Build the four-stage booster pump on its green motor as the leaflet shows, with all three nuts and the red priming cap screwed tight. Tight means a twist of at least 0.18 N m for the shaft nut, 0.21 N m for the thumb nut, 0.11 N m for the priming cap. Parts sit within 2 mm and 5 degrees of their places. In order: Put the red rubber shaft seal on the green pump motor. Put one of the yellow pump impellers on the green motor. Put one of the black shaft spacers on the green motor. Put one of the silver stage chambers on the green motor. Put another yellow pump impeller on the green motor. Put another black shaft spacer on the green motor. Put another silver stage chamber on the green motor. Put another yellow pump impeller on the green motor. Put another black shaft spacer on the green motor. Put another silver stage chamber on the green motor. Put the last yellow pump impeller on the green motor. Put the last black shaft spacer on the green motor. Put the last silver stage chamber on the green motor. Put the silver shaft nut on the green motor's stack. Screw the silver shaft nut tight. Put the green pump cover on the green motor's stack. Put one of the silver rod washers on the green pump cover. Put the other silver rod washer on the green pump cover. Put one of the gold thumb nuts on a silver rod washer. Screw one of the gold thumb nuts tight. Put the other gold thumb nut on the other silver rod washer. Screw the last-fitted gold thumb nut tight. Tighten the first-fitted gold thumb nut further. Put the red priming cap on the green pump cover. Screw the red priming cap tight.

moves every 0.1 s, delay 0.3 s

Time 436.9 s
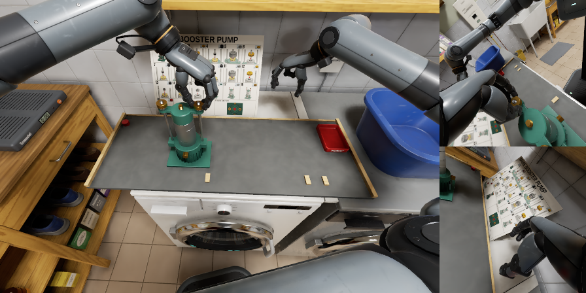C551 R556600389501600500427500568067t516505624i527588625m506589625r487541567e610559292 L485581347500600500403500526015t521471623i525435624m506442623r487460561e405543290 E488552

L499499496500506501500
L498499496t492466483r500499499
hold
Lt496479492i499515495m500507496
Lt499496499i500503499m500501499r500501500
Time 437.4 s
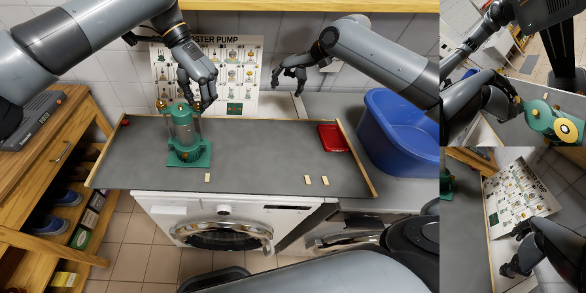C551 R556600389500600500427500568067t516505624i527588625m506589625r487541567e610559292 L485581347501600499421501561014t525470623i525435625m506444623r487459558e416545295 E488552

Lt500501500i500499500m500499500r500501501
Lt499502500i500499500m500498500
Lt499502500i500498500m500497500
Lt499502500i500498500m500496500
Lt496507500i501493499m500486501r500500503
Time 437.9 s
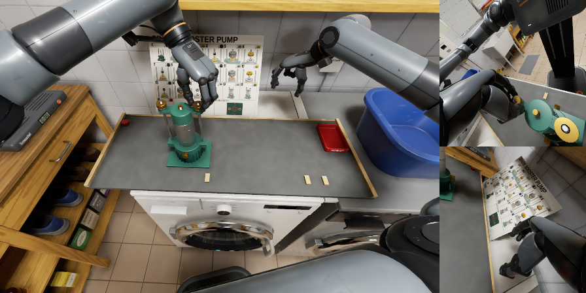C551 R556600389500600500427500568067t516505624i527588625m506589625r487541567e610559292 L485581347501600499421501561017t527472623i525433625m506444623r487459558e416545295 E488552

Lt493508501i501493500m500482502r500500505
Lt493505501i500496500m500482502r500501506
Lt495501501i500501501m500494501r500500505
L500496501500499500500t497499500i500502500m500501500r500500504
L500486501500497501500e500489499
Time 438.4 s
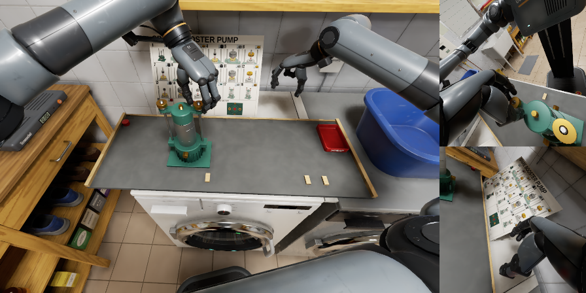C551 R556599389501600500427500568067t516505624i527588625m506589625r487541567e610560293 L485581347500600499421501562035t521479623i526426625m506429624r487460562e416545296 E488552

L499477500500493501500e497485497
L496474499500488500500e490486493
L493477500500484500500
L489482500499483500500
L487486501500483500500
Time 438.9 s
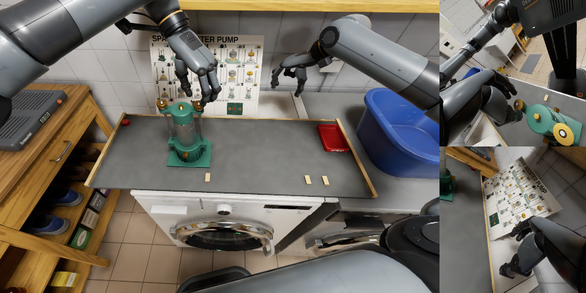C551 R556599389500600500427500568067t516505624i527588625m506589625r487541567e610560292 L485574347499600499417500556035t517479623i526428625m506427624r487460566e415541295 E488552

L485491501500483500500
L483494500500483500500
L483497500500483500500
L483501500500483500500
L483504500500483500500e479496481
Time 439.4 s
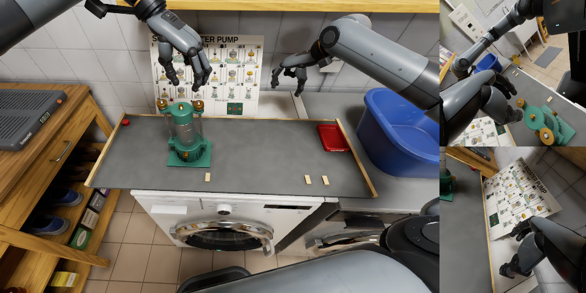C551 R556599389500600500427500568067t516505624i527588625m506589625r487541567e610559292 L478566347499600499404500527035t517479623i526427625m506427624r487460566e406537289 E488552

L483505500501483500500
L484506500501483500500
L485509500500483500500
L485512500500483499500
L486516501500483500500
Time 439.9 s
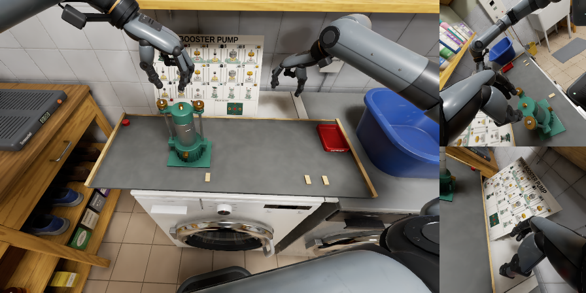C551 R556599389500600500427500568067t516505624i527588625m506589625r487541567e610559292 L469567347500600500400500494035t517479623i526427625m506427624r487460566e394535280 E488552

L488520501500483500500
L492521500501486500500e490499486
L496520499501493500500
L499515499500498500500
L500508500
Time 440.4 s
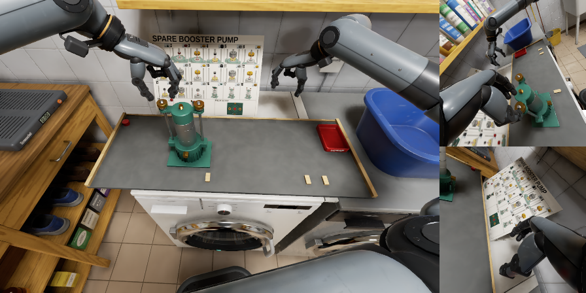C551 R556599389500600500427500568067t516505624i527588625m506589625r487541567e610559293 L462576348500600499407500463035t517479623i526427625m506427624r487460566e386536271 E488552

hold
hold
hold
Lt499496500i500504500m500504500
Li500505500
Lt500496500i500505500m500504500
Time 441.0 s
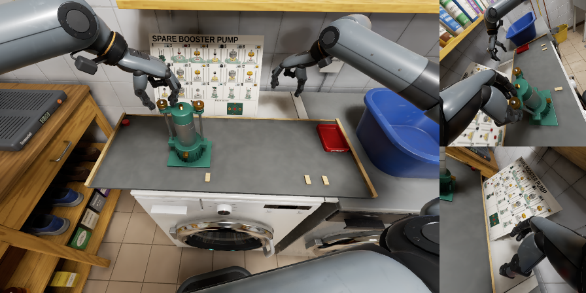C551 R556599389501600500427500568067t516505624i527588625m506589625r487541567e610560292 L461581348500600500409500459035t517479623i526427625m506427624r487460566e385537269 E488552

Lt500496500i500505500m500504500
Lt500496500i500505500m500504500
Lt500496500i500505500m500504500
Lt500501500i500500499m500504500
Li500500499m500504500
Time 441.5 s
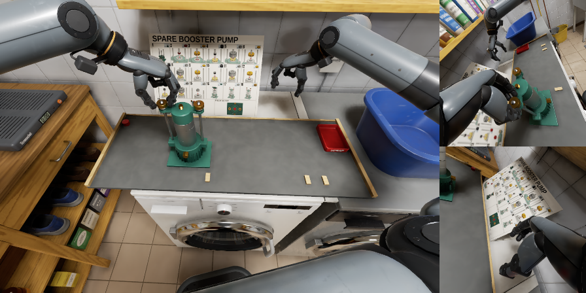C551 R556599389501600500427500568067t516505624i527588625m506589625r487541567e610560292 L461581348500600500409500459025t517474623i525433625m506432624r487460566e385537269 E488552

Lm500505500
L500500500500501500500t501487497i499508499m500505498r500500499
L500500499500507500500t503473491i499514496m500510495r500500497
L499500499500520500500t503473491m500510495
L500500500500530500500t503471489i499515495m500512494r500500497
